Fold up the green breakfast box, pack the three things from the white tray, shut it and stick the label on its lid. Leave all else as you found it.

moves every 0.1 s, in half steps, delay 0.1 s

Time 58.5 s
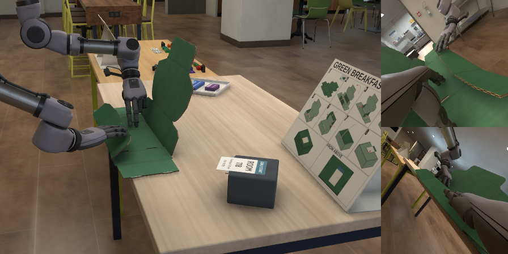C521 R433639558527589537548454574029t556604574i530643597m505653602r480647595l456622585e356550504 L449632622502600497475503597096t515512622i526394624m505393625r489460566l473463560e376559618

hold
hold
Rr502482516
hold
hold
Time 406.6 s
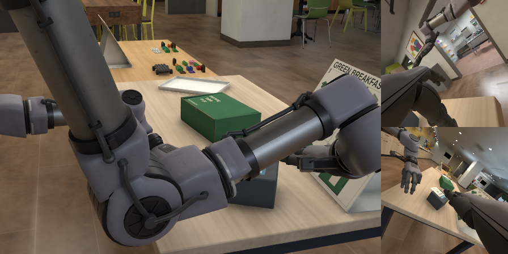C521 R551597422495597522493478597029t556604574i530643597m505654602r480644598l456620588e482564365 L499620455538588472430547553096t515512623i526394624m505394625r489460566l473463560e396566450

hold
L503486544501498502500t500498501i500502501m500502500
L504472586501494502500t500495501i499505501m500506500
L506464606501494502500t500492501i499508501m500509500
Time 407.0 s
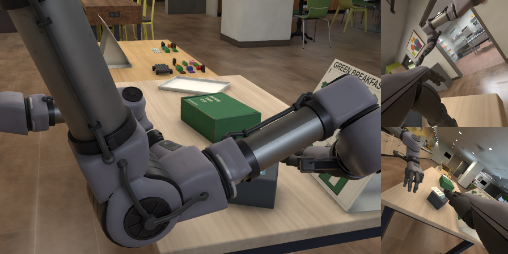C521 R551597422495597522493478597029t556604574i530643597m505654602r480644598l456620588e482564365 L499618461537589472429547553096t515511624i526395625m505395625r489460566l473463560e396566454

L506464602501494502500t500490500i499510500m500510500
L505468598501494502500t500490500i499510500m500510500
L505468598501494502500t500489500i499510500m500510500
L506466602501494502500t500489500i499510500m500511500
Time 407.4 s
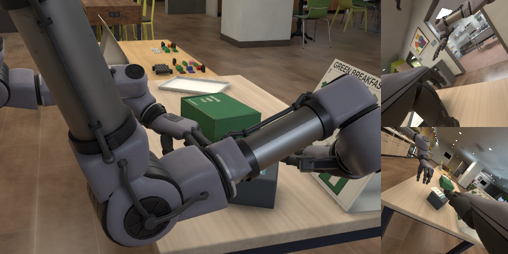C521 R551597422495597522493478597029t556604574i530643597m505654602r480644598l456620588e482564365 L500610484537589475426545550075t515498624i525409625m505408625r489460566l473463560e394562476

L506466602501494502500t500489500i499510500m500511500
L506468599501494502500t500489500i499510500m500511500
L506466599501494502500t500489500i499510500m500511500
L506466602502494503500t499490500i499511500m500511500
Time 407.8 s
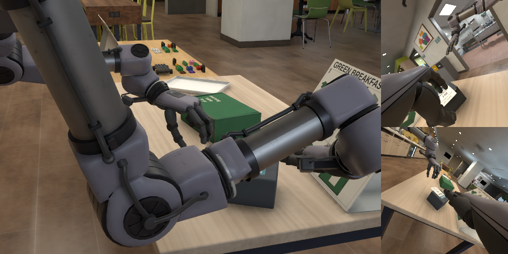C521 R551597422495597522493478597029t556604574i530643597m505654602r480644598l456620588e482564365 L502603506537590477423544547048t516485624i523422626m505422625r489460566l473463560e396553495

L504470593502494503500t500492500i499505500m500505500
L503482555t500498500i500505500m500505500
L501496516502498499500t500497500
Lt500494499i500505499m500504499r500500499l500500499
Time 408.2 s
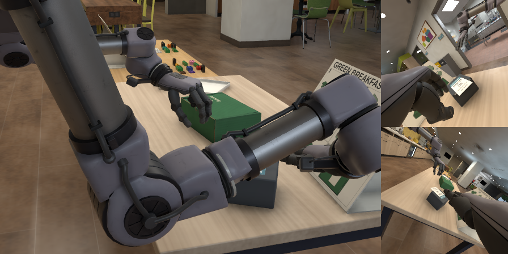C521 R551597423495597522493477597029t556604574i530643597m505654602r480644598l456620588e482564365 L503597522537591479421542545031t515477624i523430626m505430625r489460566l473463560e400546505

Lt499500500i500501500m500501500r500500501l500499500
L501502497499498498500t500501500r500500501l500499500
L505516482494494487500t500502500l500500501
L509530467491488475500m500499500l500501500
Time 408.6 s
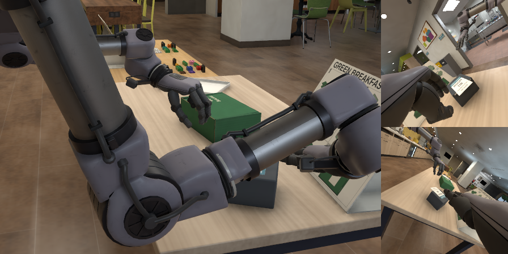C521 R551597422495597522493478597029t556604574i530643597m505654602r480644598l456620588e482564365 L503598521539590479421544543028t515475624i522432625m505432625r489460567l473462559e399546505

L511538459488482472500
L508540458487482470500
L509540460489482469500
L512538461489482469500
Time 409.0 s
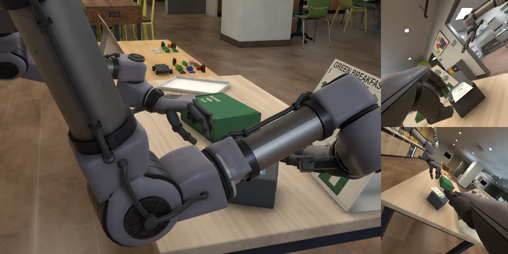C521 R551597422494597522493478597029t556604574i530643597m505654602r480644598l456620588e482564365 L506606513560577478429564529028t515475624i522432626m505431625r489460567l473463559e397551498

L512538461487484470500
L515536461488486472500
L525528466494490480500
L534520472497496488500
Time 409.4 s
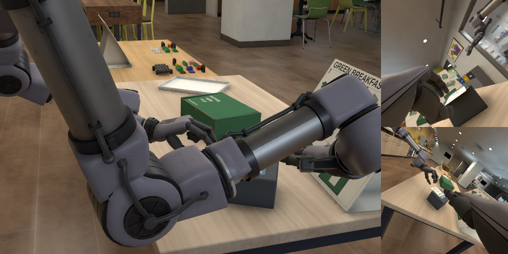C521 R551597422495597522493478597029t556604574i530643597m505654602r480644598l456620588e482564365 L510613504577561480441580515028t515475624i522432626m505431625r489460567l473463559e401558489

L534510479
L529504490
L524502493
L523500494
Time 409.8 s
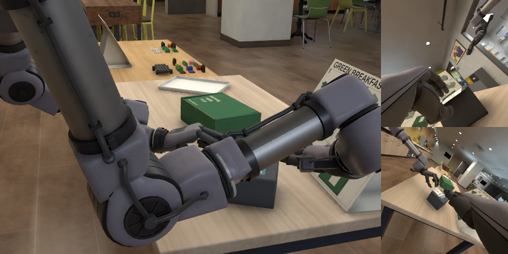C521 R551597422495597522493478597029t556604574i530643597m505654602r480644598l456620588e482564365 L517615500579557480444582514028t515475624i522432626m505431625r489460567l473463559e408561485

L515500497
L504500499
hold
hold
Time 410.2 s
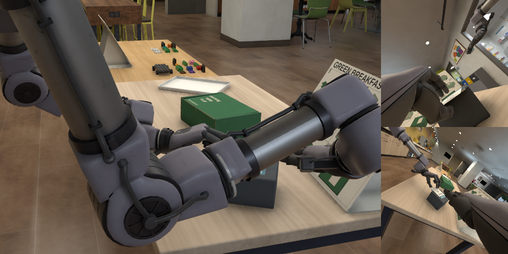C521 R551597422495597522493478597029t556604574i530643597m505654602r480644598l456620588e482564365 L519615500579558480444582514028t515475624i522432626m505431625r489460567l473463559e411562484

hold
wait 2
L499500503
hold
hold
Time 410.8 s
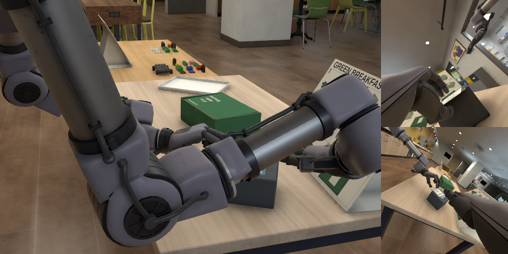C521 R551597422495597522493478597029t556604574i530643597m505654602r480644598l456620588e482564365 L519615500579558480444582514028t515475624i522432626m505431625r489460567l473463559e411562484

hold
Lt500499500i500502500m500502500
Lt500496501i499506500m500505500
Lm500505500
Lt500496500i499506500m500505500
Lt500494500i499506500m500505500
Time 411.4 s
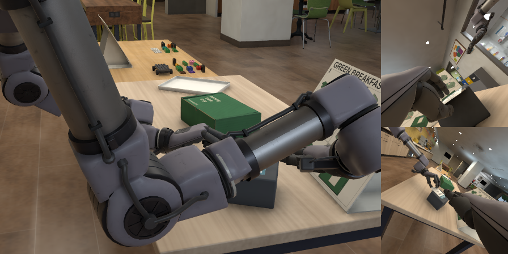C521 R551597422495597522493478597029t556604574i530643597m505654602r480644598l456620588e482564365 L519615500579558480444582514021t515472625i522437626m505435625r489460567l473463559e411561484

Li499506500m500505500
Lt500495500i499506500m500505500
Lt500494500i499507500m500505500
Lt500494500m500505500
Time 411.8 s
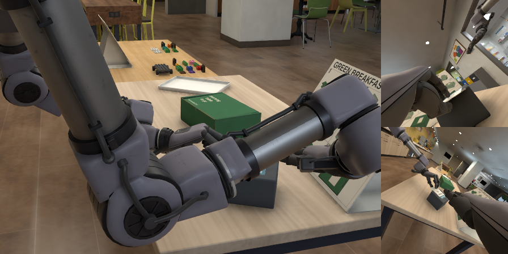C521 R551597422495597522493478597029t556604574i530643597m505654602r480644598l456620588e482564365 L519615500579558480444582514009t515467625i521444626m505442625r489460567l473463559e411561484

Lt500494500i500504499m500505500
Lt500493500m500505500
Lt501494498i499506498m500501499r500500499
Lt501490496i499508497m500503497r500500497l500499498
